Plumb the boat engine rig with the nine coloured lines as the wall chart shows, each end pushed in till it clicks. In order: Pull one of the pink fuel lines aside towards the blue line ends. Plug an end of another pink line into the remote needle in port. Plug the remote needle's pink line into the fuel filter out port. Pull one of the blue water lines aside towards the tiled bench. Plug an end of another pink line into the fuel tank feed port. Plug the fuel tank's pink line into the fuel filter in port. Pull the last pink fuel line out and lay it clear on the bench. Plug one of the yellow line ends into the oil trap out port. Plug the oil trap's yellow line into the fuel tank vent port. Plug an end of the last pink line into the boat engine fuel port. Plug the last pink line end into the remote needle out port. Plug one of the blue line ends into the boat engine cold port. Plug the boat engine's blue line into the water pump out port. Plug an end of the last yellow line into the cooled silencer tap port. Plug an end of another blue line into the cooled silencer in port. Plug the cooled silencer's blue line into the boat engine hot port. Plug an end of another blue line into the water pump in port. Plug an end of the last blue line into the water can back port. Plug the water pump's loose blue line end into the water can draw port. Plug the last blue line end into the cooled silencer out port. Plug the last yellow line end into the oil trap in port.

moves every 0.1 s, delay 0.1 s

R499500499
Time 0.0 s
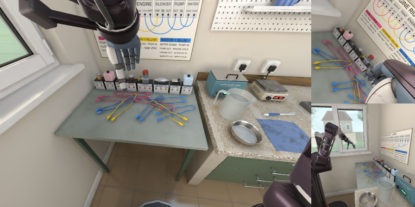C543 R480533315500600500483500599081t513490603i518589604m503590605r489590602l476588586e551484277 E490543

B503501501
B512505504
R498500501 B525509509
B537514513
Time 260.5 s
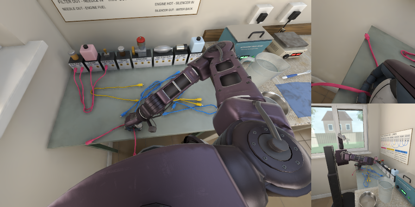C562 R475630285499597476400500501000t515532588i516544590m506537559r492534552l482533547e552563328 E481562

R500502500m500500497r500500498l500500498
Rr500500498l500500498
Rm500500498r500500498
Rm500500498r500501498l500500498
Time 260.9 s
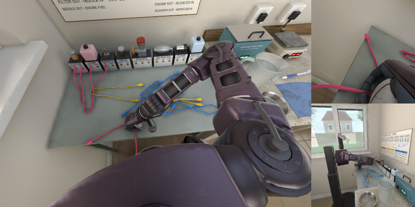C562 R475630286499597476400500501000t515532588i516544590m506537556r492534550l482533545e552563328 E481562

R500501500l500501498
R500497500m500501498
R500492500r499501499
R500485500
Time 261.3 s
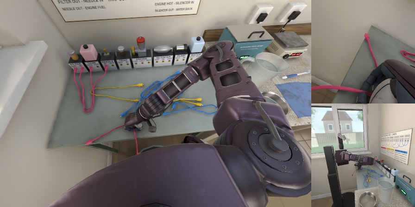C562 R475630286500597476400500501000t515532589i516544590m506537553r492534548l482534543e552563328 E481562

R500479499t502516491i504484489r500501499l500501499
R499473499t501511495i503488493m500501499r500501499
R499472499t501509496i502490495
R499481499
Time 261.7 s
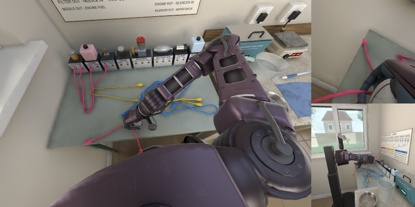C562 R475621286500597476400500501000t515532590i516544591m506538552r492536547l482535542e552555329 E481562

hold
Ri502489493m500499501
hold
hold
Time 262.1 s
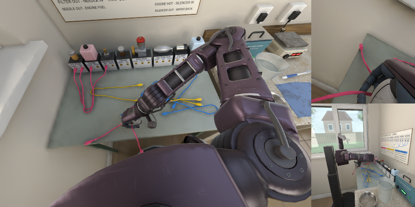C562 R475617286500597476400500501000t515531590i516544592m506538552r491536547l482535542e552554330 E481562

R499491500496500494500e487477503
R498477502490502484500l500500501
R496466505489508480500t501511495
R494464509495519483500t501513493i502487491e481447496
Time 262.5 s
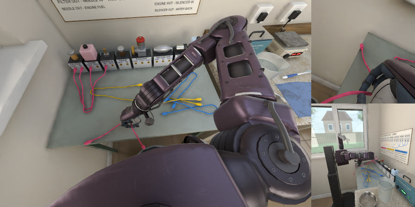C562 R475611286511594468401513503000t515531590i517544592m506538553r491536547l481536543e545537330 E481562

R495468513504527488500t501510495i502489493e490464494
R496474515510531492500t501511495e492473495
R495479515513532493500t502513493i503487491
R493483515513532494500t502515491i504485489
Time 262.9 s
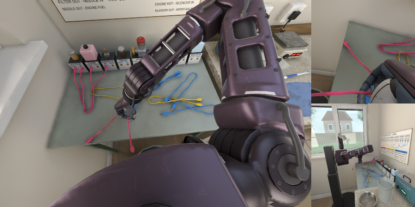C562 R473600292514594468412527539000t515531590i516544592m506538553r491536547l481536543e540525328 E481562

R492488514511532494500t502517489i504483487
R493496511508534496500t503519487i505481485e471489495
R494505508507534499500t503521486i505480484e465487493
R495512506506535501500e459483489
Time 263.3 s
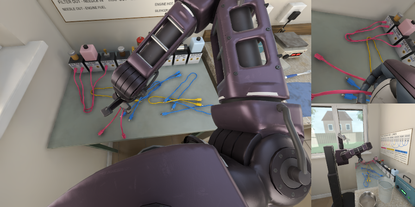C562 R471596297508597476441524577000t515532589i516543591m506538553r491536547l481536543e529520326 E481562

R495515505506535502500t503520487i505481485e457490489
R494517504506535502500t502516491i504484489m500501499l500500499e454494486
R495515503505530501500t501514493i503486491e458494484
R497509502504518500500t501511495i502489493e473494488
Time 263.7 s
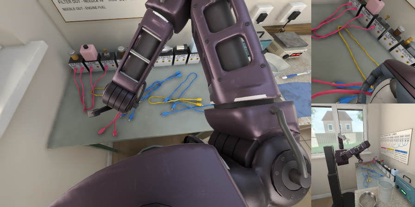C562 R469602299497598482476517596000t515532589i516544591m506538552r491536547l481536543e516517323 E481562

Rt501510495i502490494e490497495
Rm500500501
Ri502489493
R500500499500500500500l501500501
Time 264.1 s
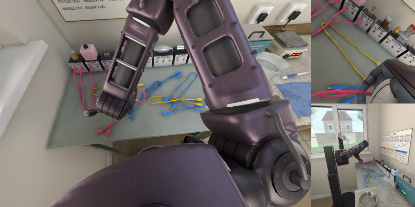C562 R468604300495599486492514599000t515531590i516544592m506538552r491536547l481536542e509515320 E481562

R498502499500510500500e491498496
R495506500500523500500
R493511500500532500500e482522502
R493516500500533500500
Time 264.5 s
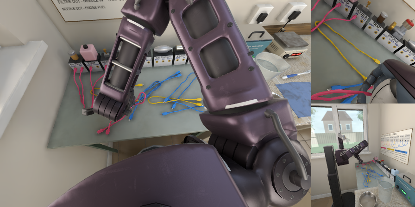C562 R467606301492599487511514598000t515531590i516544591m506538553r491536547l482536543e504518319 E481562

R496521501500526500500t502513493i503487491
R498526501501516500500t502515491i503485489
R499529500500507500500t502516491i504484489
R499529499t501511494i502488492m500500499l500500499
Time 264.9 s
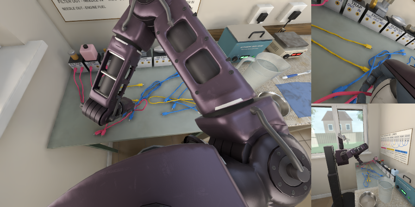C562 R466614301489599491542513590000t515531589i516543591m506538553r491536547l482536543e499529320 E481562

R500520499t501510495i502490494
R500509499
Rm500499501
Rl500500501
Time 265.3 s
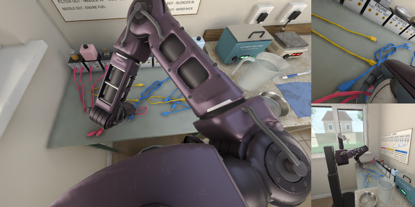C562 R466621301488599490542514590000t515531590i516544591m506538552r491536547l481536542e498533320 E481562

hold
R499495500
R499480500
R500465501
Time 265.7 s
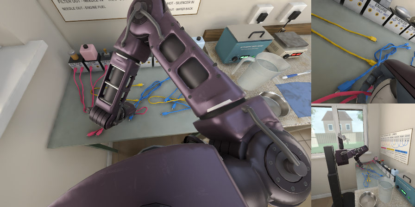C562 R465620301488599490542514590000t515531590i516544591m506537553r491536547l481536543e498531320 E481562

R500457501e512463495
R500456501i502489493e512460492
R499456501t502513493i503487491e513461490
R500461501t502515491i503485489e513464489
